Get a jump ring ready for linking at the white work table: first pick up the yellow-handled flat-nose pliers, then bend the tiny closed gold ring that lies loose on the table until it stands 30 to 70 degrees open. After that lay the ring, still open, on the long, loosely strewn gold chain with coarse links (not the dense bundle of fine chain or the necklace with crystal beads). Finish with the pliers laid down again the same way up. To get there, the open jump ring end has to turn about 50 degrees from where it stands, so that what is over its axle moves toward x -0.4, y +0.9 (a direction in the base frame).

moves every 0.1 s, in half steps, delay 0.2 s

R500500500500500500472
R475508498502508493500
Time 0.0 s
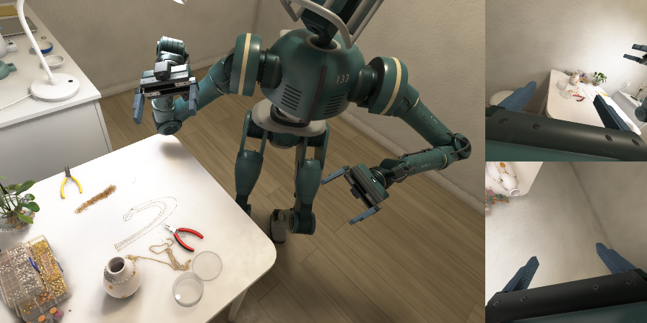C548 R470603369510514401596471505110e454667441 L576645356414506449448481584110e690647419

R437522493508520482500
R407534490514528472500
R397542492515532468500
R398546496515534468500
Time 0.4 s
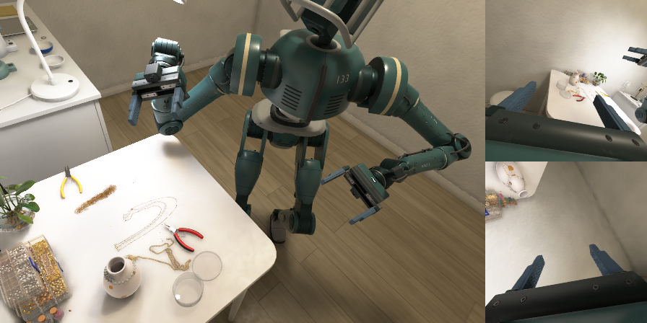C548 R459607368500518402592460492082e455668442 L576645356414506449448481584110e690647419

R399548500515536468500
R400548504515534468500
R405550507515534468500
R408552512517536467500
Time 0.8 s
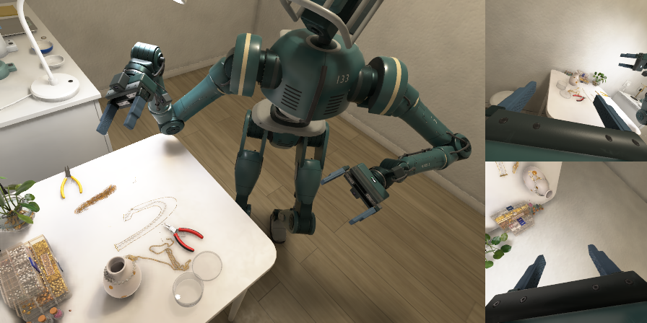C548 R438616367482531407575442467082e455669444 L576645356414506449448481584110e690647419

R413554515517536467500
R418554518515534468500
R422556519515534468500
R427556522515534468500
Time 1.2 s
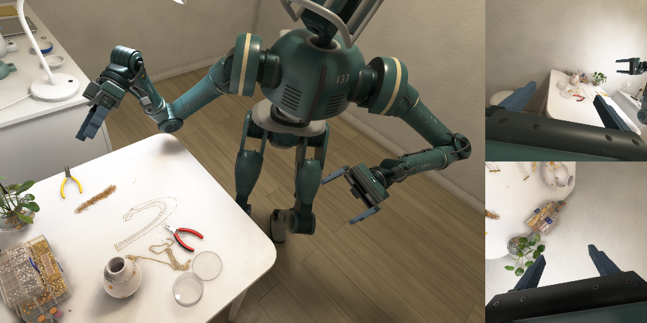C548 R419628370470547417548432444082e454668445 L576645356414506449448481584110e690647419

R431556523515534470500
R438558523517534469500e480480519
R446558523517534467500e472472536
R450558524515536468500e475472533
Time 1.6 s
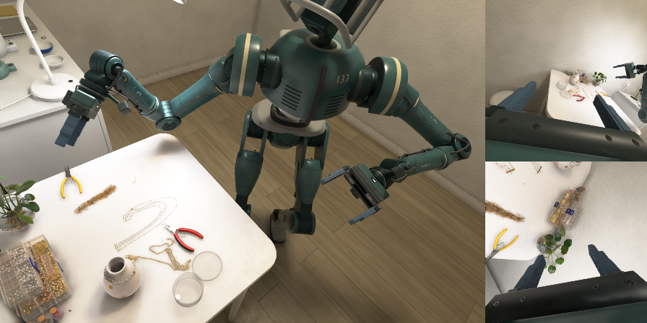C548 R404640374464563431516432429082e451665447 L576645356414506449448481584110e690647419

R456560523515536468500e478472528
R464560521515534468500e480472519
R472560521515532468500e478470520
R478560520515534468500e482472511
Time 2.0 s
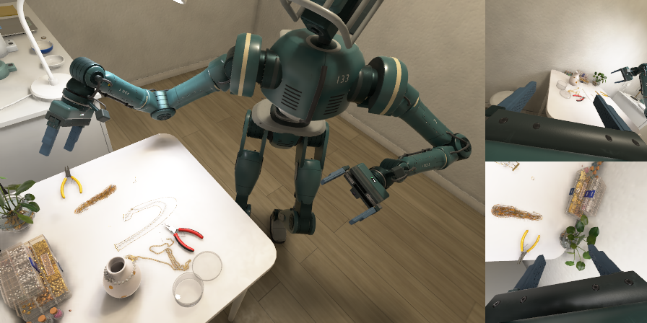C548 R395653379466579448481441422082e446659453 L576645356414506449448481584110e690647419

R482560519517534467500e484474502
R489556515515534468500e482472500
R493554514515534470500e485476496
R499552513515534468500e488480486
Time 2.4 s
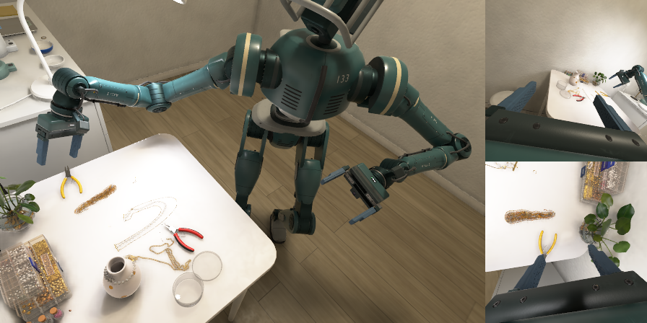C548 R391665383476591465450458425082e443654454 L576645356414506449448481584110e690647419

R502550510515534468500e487474487
R504544507515532468500e485468487
R506540507515532468500e488476476
R509534504513530470500
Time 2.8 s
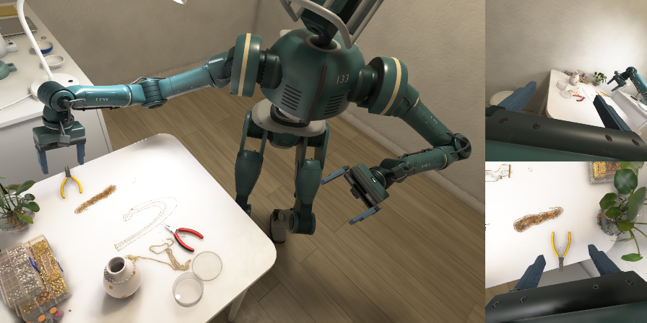C548 R391676385492598480425481437082e440648451 L576645356414506449448481584110e690647419

R511528502511526477500
R506516501507516486500e495486487
R502508500502506493500
hold
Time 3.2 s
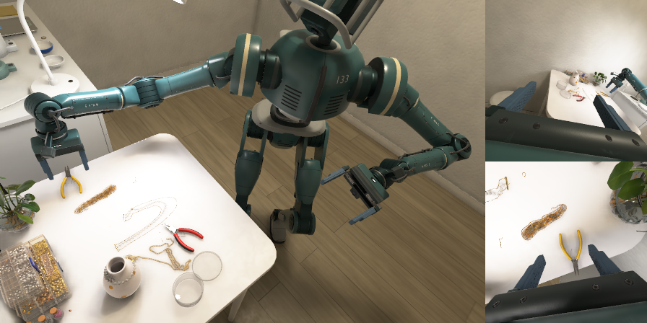C548 R393682385506599488413499450082e438645446 L576645356414506449448481584110e690647419

R500500500500500500500
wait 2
R500502498500500500492
R493518498
R488536495
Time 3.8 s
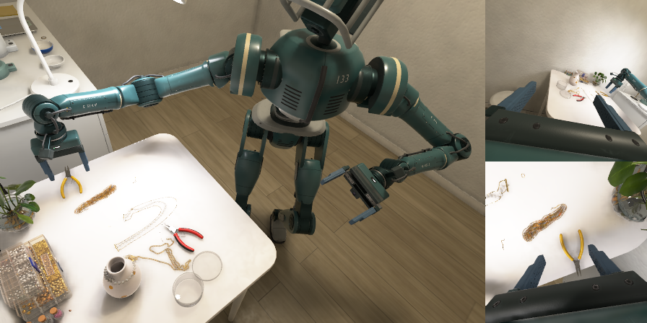C548 R393682385507599488413500451078e438645446 L576645356414506449448481584110e690647419

R485548496
R484550494
R489546497500498500500
R493536498
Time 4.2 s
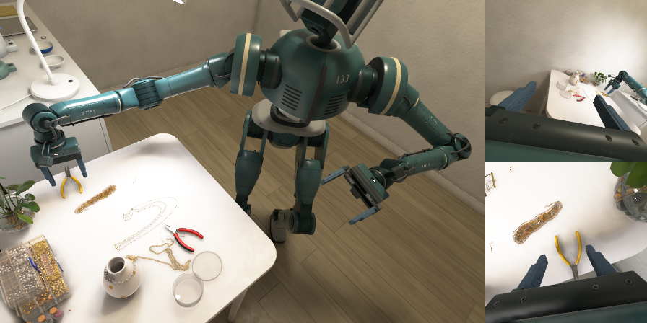C548 R390691384507599488413500451074e439646444 L576645356414506449448481584110e690647419

R498518499
hold
R500500500
hold
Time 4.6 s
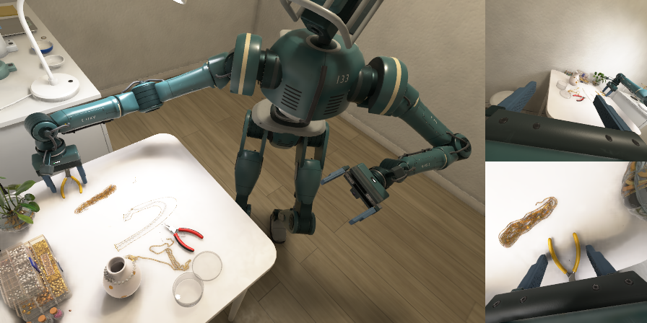C548 R389696384507599488413500450074e439647442 L576645356414506449448481584110e690647419

hold
R500504500
R500510500
R500514500
R500512500
R500512500
R500500500
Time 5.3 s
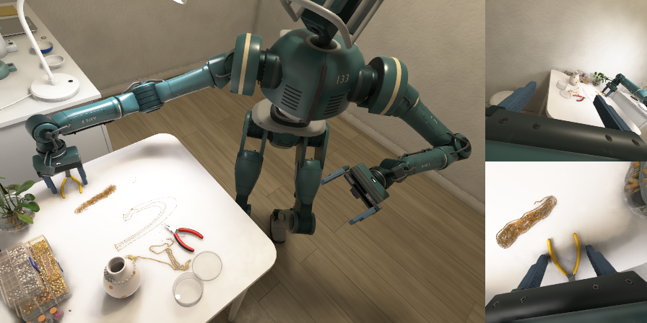C548 R389698384507599488413500450074e440647442 L576645356414506449448481584110e690647419

hold
hold
hold
hold
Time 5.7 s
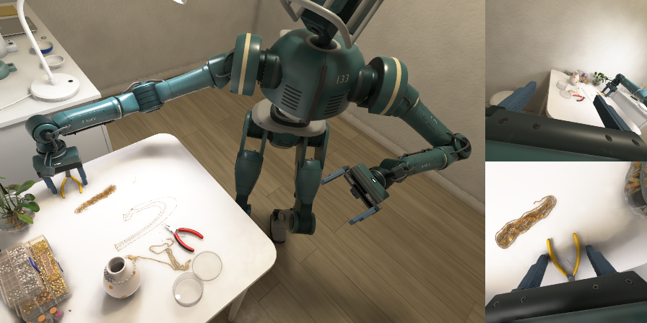C548 R389698384507599488413500450074e440647442 L576645356414506449448481584110e690647419

hold
R500500500500500500460
R500500500500500500460
R500500500500500500460
R500500500500500500465
hold
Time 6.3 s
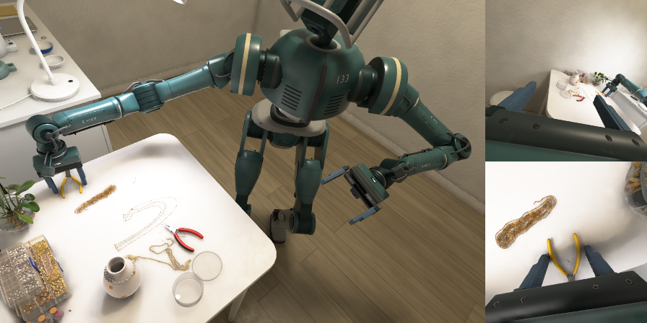C548 R389698384507599488413500450061e440647442 L576645356414506449448481584110e690647419

hold
hold
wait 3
R517470504
R537444508500498500500
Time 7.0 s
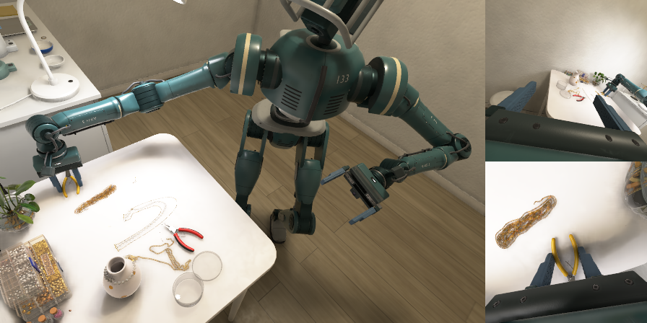C548 R389698384507599488413500450045e440647442 L576645356414506449448481584110e690647419

R564442509500488500500
R584462506500478500500
R596482504500470500500e503504555
R601490500500464500500e493480555
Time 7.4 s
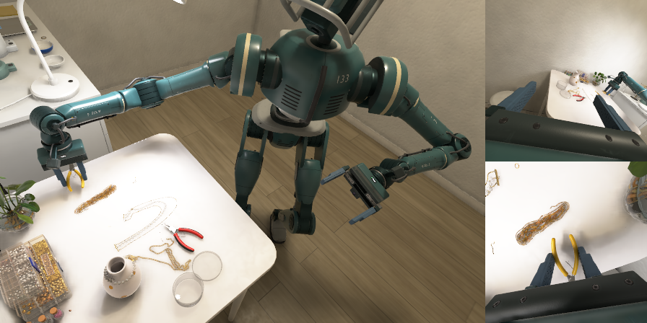C548 R399688385507599488416500446045e440649451 L576645356414506449448481584110e690647419

R602496498501462498500e492478543
R602500496501462498500e500496525
R601500492500462498500e503502512
R600500488500460498500e494482508
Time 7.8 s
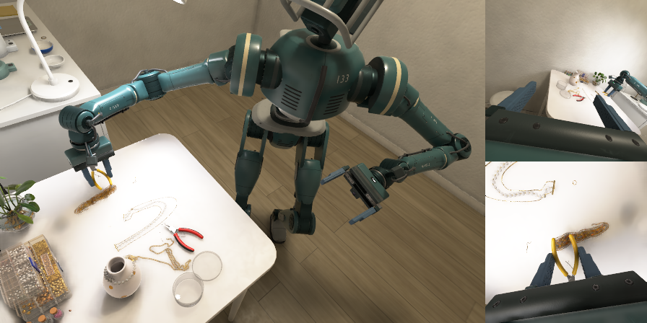C548 R419687386509599491432500427045e439646460 L576645356414506449448481584110e690647419

R600502488500460498500e490478500
R600504486502462500500e491484490
R600504486500462500500
R598502487500462498500
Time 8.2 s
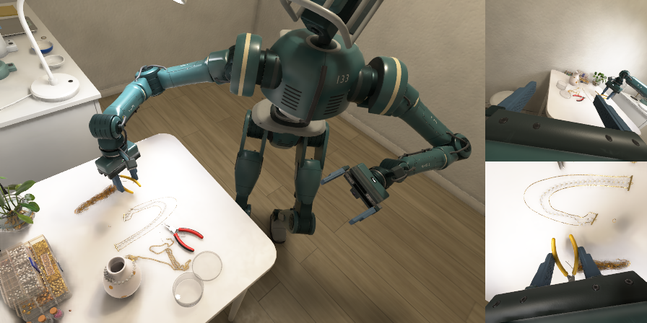C548 R440687384512599494455500411045e438644460 L576645356414506449448481584110e690647419

R598502487500462498500
R597502485500462498500e500506459
R597502485500462498500e509524451
R598502487500462498500e518540446
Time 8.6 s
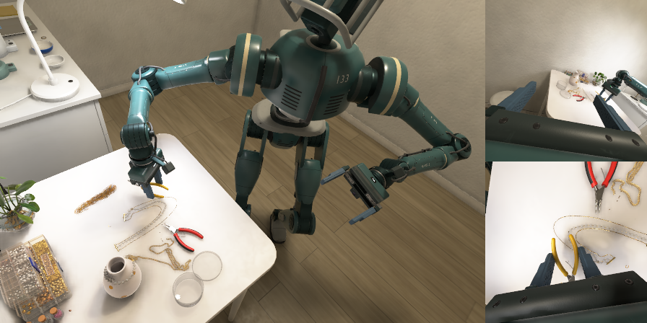C548 R461688381513599497481500402045e437643454 L576645356414506449448481584110e690647419

R598502487500462500500e520534439
R597504485500462500500e519524436
R597506485500462500500e520518431
R593508486500464498500e525516432
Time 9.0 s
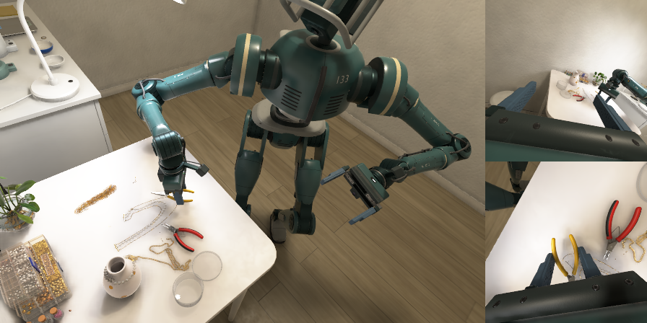C548 R481688378514599501509500400045e441649441 L576645356414506449448481584110e690647419

R584516488500474498500e529518440
R569526489500486498500e528524456
R546534493
R522534497
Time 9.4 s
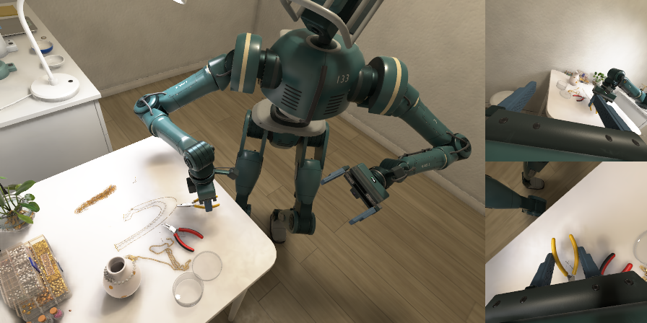C548 R500690375513599504531500405045e447654429 L576645356414506449448481584110e690647419

R506522501500500500500
hold
hold
hold
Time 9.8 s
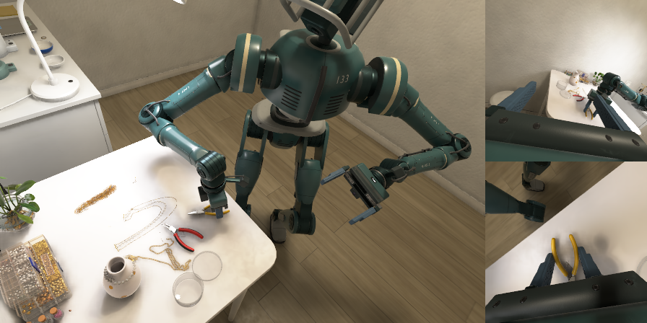C548 R504696374514599504532500405045e448656428 L576645356414506449448481584110e690647419

R500502500
R500508500
R500512500
R500512500
R500500500
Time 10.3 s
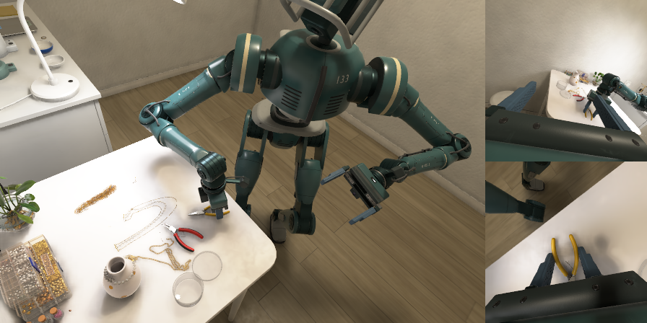C548 R504697374514599504532499405045e448656429 L576645356414506449448481584110e690647419

hold
hold
hold
hold
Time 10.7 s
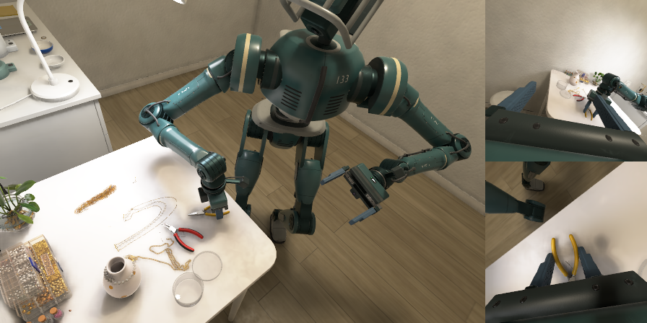C548 R504697374514599504532499405045e448656429 L576645356414506449448481584110e690647419

hold
R500500500500500500525
hold
hold
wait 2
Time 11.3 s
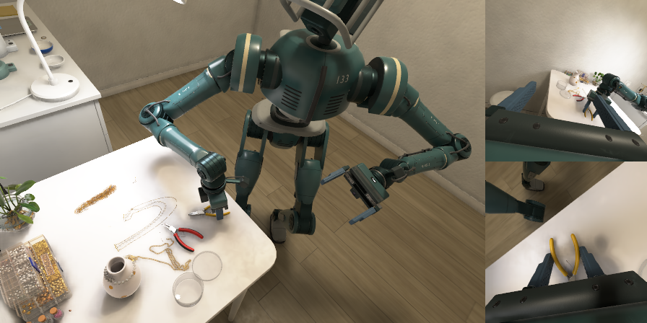C548 R504697374514599504532499405059e448656429 L576645356414506449448481584110e690647419

hold
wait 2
R491470496500502500500
R477442491500508500460e484470492
R454442487500520502460e475460500
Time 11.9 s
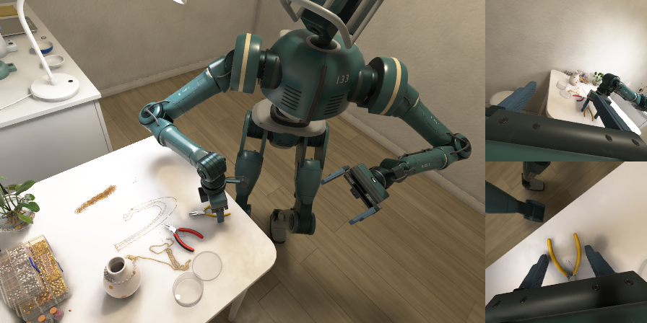C548 R504696374514599504532500405070e448656428 L576645356414506449448481584110e690647419

R436462481501530504460e474462512 L494502501500500498472
R423480478501536504460e476468520 L469516510502504491500
R420490474500538502468 L443530518504508483500
R418498477500538502500 L421540523505508476500
